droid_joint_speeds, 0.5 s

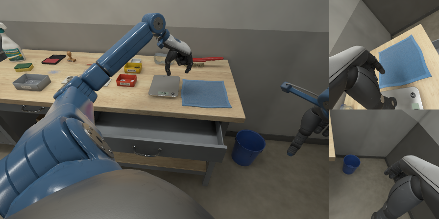R joints 80 18 -78 108 46 -98 82, 700 83 1037, 0 0 -100, 100 0 0, 136, tips 21 -15 175, 30 148 177, 6 149 178, -18 150 173, -40 147 146. L joints 19 65 7 90 76 -80 -28, 682 685 1022, 4 8 -100, -91 42 0, 52, tips 21 -15 177, 21 -114 178, 9 -62 106, -14 -57 94, -30 -56 85. Torso joints 376. Camera 110 70 1497, 46 59 -67, 79 -62 0

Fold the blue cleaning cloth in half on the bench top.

[0.00, 0.00, 0.00, 0.00, 0.00, 0.00, 0.00, 0.00, 0.000, 0.000, 0.000, 0.000, 0.000, 0.000, 0.000, 0.000, 0.000, 0.000, 0.000, 0.000, 0.000, 0.000, 0.000, 0.74, -0.31, -0.46, -0.85, -0.09, -0.08, -0.92, 0.81, 0.000, -0.032, 0.000, 0.000, 0.025, 0.000, 0.000, 0.000, 0.000, 0.000, 0.000, 0.000, 0.000, 0.000, 0.000, 0.002]
